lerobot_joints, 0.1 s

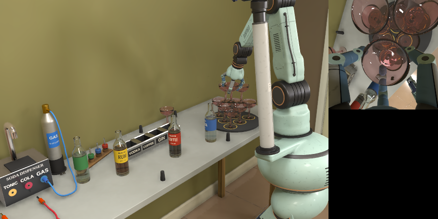R joints 14 1 130 10 18 149, 414 -96 219, 39 -7 -92, -91 -17 -38, 57, tips 0 -45 146, 35 20 147, -21 11 147. Torso joints 276. Base. Camera -843 1147 776, 79 -51 -35, -56 -83 -6
{"j1.pos": 13.7, "j2.pos": 1.0, "j3.pos": 130.4, "j4.pos": 10.3, "j5.pos": 17.6, "j6.pos": 148.6, "grip.pos": 40, "thumb_x.pos": 0.0, "thumb_y.pos": -44.7, "thumb_z.pos": 146.2, "index_x.pos": 35.5, "index_y.pos": 19.9, "index_z.pos": 146.9, "middle_x.pos": -21.0, "middle_y.pos": 10.9, "middle_z.pos": 146.8, "t1.pos": 275.9, "forward.pos": 0.0, "left.pos": 0.0, "turn_left.pos": 0.0}

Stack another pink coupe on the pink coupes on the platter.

{"j1.pos": 14.4, "j2.pos": 2.4, "j3.pos": 130.2, "j4.pos": 12.1, "j5.pos": 16.6, "j6.pos": 146.3, "grip.pos": 29, "thumb_x.pos": 0.0, "thumb_y.pos": -41.4, "thumb_z.pos": 145.8, "index_x.pos": 29.1, "index_y.pos": 15.5, "index_z.pos": 145.8, "middle_x.pos": -14.3, "middle_y.pos": 7.6, "middle_z.pos": 144.1, "t1.pos": 275.9, "forward.pos": -0.2, "left.pos": 0.1, "turn_left.pos": 0.0}
